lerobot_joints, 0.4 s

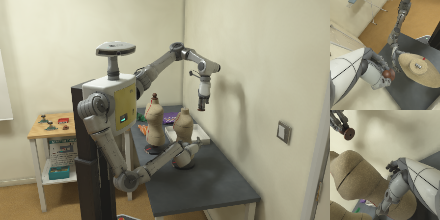R joints 24 5 -54 99 80 -33 34, 387 281 202, -64 77 -7, 77 64 0, 104, tips 8 -18 129, 25 121 130, 6 121 131, -11 121 127. L joints 115 95 -115 114 -60 65 139, 450 333 426, -12 33 -94, -31 88 35, 23, tips 15 -28 134, 26 -66 135, 6 -68 135, -11 -46 60. Torso joints 804. Base. Camera 893 -1259 985, -37 86 -34, 92 39 0
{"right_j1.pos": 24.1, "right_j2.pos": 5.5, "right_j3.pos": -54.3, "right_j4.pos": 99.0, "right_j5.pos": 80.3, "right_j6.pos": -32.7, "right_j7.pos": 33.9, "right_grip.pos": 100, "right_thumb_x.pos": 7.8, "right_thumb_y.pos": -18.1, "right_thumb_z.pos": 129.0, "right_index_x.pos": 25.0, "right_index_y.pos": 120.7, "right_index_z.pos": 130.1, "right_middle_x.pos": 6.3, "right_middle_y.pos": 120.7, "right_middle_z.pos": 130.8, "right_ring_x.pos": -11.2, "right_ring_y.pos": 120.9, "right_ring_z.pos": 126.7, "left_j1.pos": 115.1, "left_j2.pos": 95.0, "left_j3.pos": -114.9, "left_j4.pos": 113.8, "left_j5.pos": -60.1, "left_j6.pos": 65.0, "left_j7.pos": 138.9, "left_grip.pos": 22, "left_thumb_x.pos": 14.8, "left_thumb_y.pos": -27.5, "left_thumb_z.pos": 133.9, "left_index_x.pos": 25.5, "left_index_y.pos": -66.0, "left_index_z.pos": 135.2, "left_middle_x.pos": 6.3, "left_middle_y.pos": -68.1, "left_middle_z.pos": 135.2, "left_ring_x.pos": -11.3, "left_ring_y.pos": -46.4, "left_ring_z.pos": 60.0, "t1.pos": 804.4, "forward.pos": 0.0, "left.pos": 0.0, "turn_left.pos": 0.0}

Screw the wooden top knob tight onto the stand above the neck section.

{"right_j1.pos": 22.3, "right_j2.pos": 1.2, "right_j3.pos": -57.7, "right_j4.pos": 97.7, "right_j5.pos": 72.6, "right_j6.pos": -30.7, "right_j7.pos": 37.6, "right_grip.pos": 100, "right_thumb_x.pos": 7.7, "right_thumb_y.pos": -18.7, "right_thumb_z.pos": 128.4, "right_index_x.pos": 25.0, "right_index_y.pos": 119.9, "right_index_z.pos": 130.9, "right_middle_x.pos": 6.3, "right_middle_y.pos": 121.2, "right_middle_z.pos": 131.0, "right_ring_x.pos": -11.3, "right_ring_y.pos": 120.9, "right_ring_z.pos": 127.3, "left_j1.pos": 118.5, "left_j2.pos": 102.8, "left_j3.pos": -111.9, "left_j4.pos": 121.0, "left_j5.pos": -60.7, "left_j6.pos": 71.5, "left_j7.pos": 142.5, "left_grip.pos": 8, "left_thumb_x.pos": 11.8, "left_thumb_y.pos": -41.6, "left_thumb_z.pos": 131.0, "left_index_x.pos": 24.3, "left_index_y.pos": -59.8, "left_index_z.pos": 133.1, "left_middle_x.pos": 6.2, "left_middle_y.pos": -62.0, "left_middle_z.pos": 133.1, "left_ring_x.pos": -11.2, "left_ring_y.pos": -46.4, "left_ring_z.pos": 59.9, "t1.pos": 804.3, "forward.pos": 0.1, "left.pos": 0.0, "turn_left.pos": 0.0}
